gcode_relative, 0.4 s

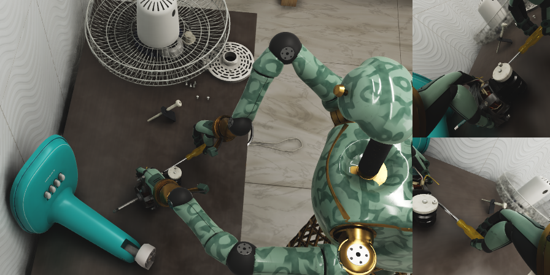R 421 -166 51, 7 18 -98, 70 -71 -8, 11, tips 12 26 105, 17 49 106, 3 49 105. L 531 -36 48, 13 -11 -99, -68 72 -17, 71, tips 3 0 103, 19 -84 106, 4 -81 105. Camera 373 714 1615, 2 -50 -86, -100 -9 3

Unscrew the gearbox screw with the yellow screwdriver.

T1 G91 G1 X1.5 Y-0.8 Z-1.7 A20.6 B17.6 C3.9 S0.5
T2 G91 G1 X0.0 Y-0.8 Z0.0 A0.0 B0.0 C0.0 S55.9
